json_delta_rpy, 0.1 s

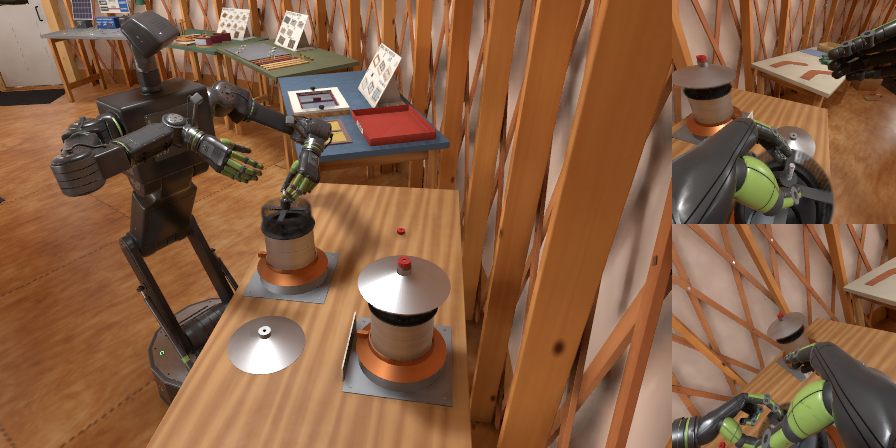R 410 49 430, 34 81 -48, 91 -41 -6, 96, tips 15 -12 123, 21 106 124, 4 106 125, -13 107 122, -28 104 102. L 435 133 302, -29 -62 -73, -89 46 -3, 36, tips 15 -21 125, 23 -72 125, 7 -72 125, -10 -40 66, -21 -39 59. Base. Camera 1385 -637 943, -59 61 -53, 73 68 -4

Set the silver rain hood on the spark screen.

{"left": {"position": {"x": 5.4, "y": 5.2, "z": 15.2}, "rotation": {"roll": -0.1, "pitch": -1.3, "yaw": 1.5}, "grip": 0.38}}
